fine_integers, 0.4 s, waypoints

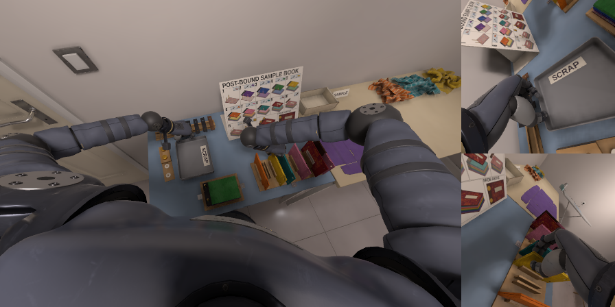R 473 -101 106, -1 -17 -99, 47 -87 14, 16, tips 15 31 124, 23 62 125, 6 62 125, -10 40 66, -21 39 59. L 458 331 80, 5 21 -98, -62 77 13, 20, tips 15 -22 125, 15 -72 125, 7 -43 74, -10 -40 66, -21 -39 59. Base. Head 13 63. Camera 112 15 736, 44 10 -89, 23 -97 0
47326,-10138,10634,28878,7265,-766,1626,1468,3116,12442,2349,6242,12522,647,6241,12537,-971,4021,6587,-2120,3918,5941,45845,33075,8038,-9852,28431,2781,2031,1476,-2226,12463,1520,-7184,12536,653,-4331,7403,-977,-3997,6592,-2148,-3904,5916,0,0,0,2340,11002

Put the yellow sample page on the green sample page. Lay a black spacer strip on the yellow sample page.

47347,-10146,10620,28879,7263,-771,1684,1471,3133,12473,2299,6188,12489,645,6234,12533,-970,4014,6513,-2095,3921,5952,54948,40625,5015,-7696,28806,797,2010,1498,-2257,12462,1510,-7184,12535,574,-4305,7393,-981,-3990,6595,-2127,-3906,5920,6,0,3,2334,11000
